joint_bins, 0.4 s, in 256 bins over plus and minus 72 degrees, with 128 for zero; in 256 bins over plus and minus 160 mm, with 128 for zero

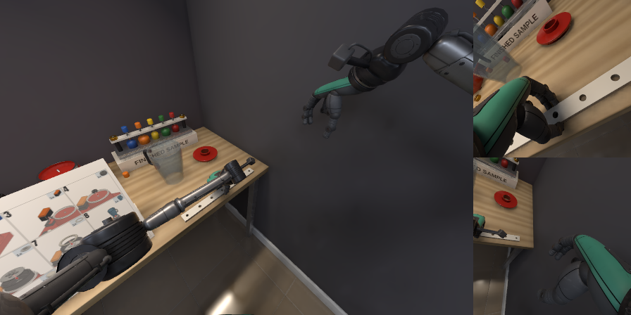R joints 86 61 -58 110 77 -84 31, 497 -218 367, -1 1 -100, 97 26 -1, 63, tips 15 7 125, 24 85 125, 6 85 125, -10 40 66, -22 39 59. L joints 50 8 -61 67 6 -90 93, 570 66 15, 1 -1 -100, -72 -69 -1, 28, tips 15 -23 124, 24 -66 126, 6 -66 125, -10 -40 64, -21 -39 58. Torso joints 322. Base. Head 0 36. Camera 110 0 570, 78 0 -63, 0 -100 0

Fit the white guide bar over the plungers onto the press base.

128 128 128 128 128 128 128 167 128 128 128 128 128 128 128 128 128 128 128 128 128 128 128 130 130 127 133 131 123 128 35 128 127 128 128 129 128 128 129 128 128 128 125 128 128 126 129 128 128 128 128 128
